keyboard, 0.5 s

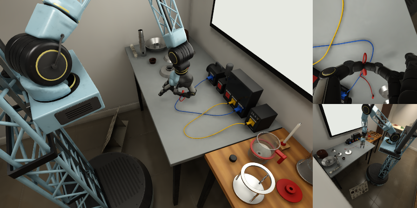R 96 681 714, 6 99 11, -91 1 41, 0, tips 0 -15 158, 30 114 165, 0 8 160, -30 114 165. Base. Camera 1562, -4 72 69, 100 6 0

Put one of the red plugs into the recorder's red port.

> d56 f4 s31 e20 l1 x1
